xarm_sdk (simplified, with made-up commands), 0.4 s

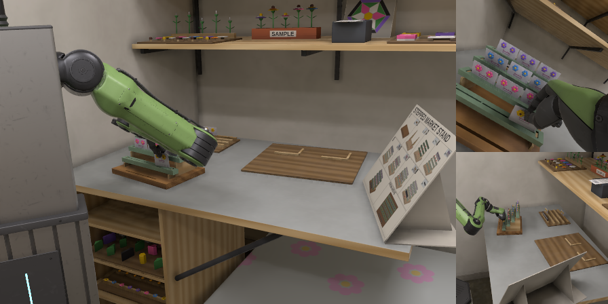R 404 -416 99, 22 -14 -96, 48 -84 24, 0, tips 21 45 123, 21 57 126, 6 34 78, -10 33 67. Base. Camera -1046 -102 559, 89 -34 -30, -37 -93 -3
arm.set_servo_cartesian([404.2, -415.8, 99.1, 166.3, -6.7, 31.5])
arm.set_gripper_position(0)
arm.move_thumb(21.2, 45.0, 122.9)
arm.move_index(21.1, 56.6, 125.6)
arm.move_middle(5.6, 33.7, 78.2)
arm.move_ring(-9.7, 32.9, 66.8)
base.move(0.0, 0.0, 0.0)

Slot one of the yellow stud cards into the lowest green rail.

arm.set_servo_cartesian([402.8, -420.2, 94.2, 165.5, -10.5, 31.5])
arm.move_thumb(21.9, 50.3, 121.0)
arm.move_index(20.6, 50.7, 123.5)
arm.move_ring(-9.8, 33.1, 66.5)
base.move(0.1, 0.0, 0.0)
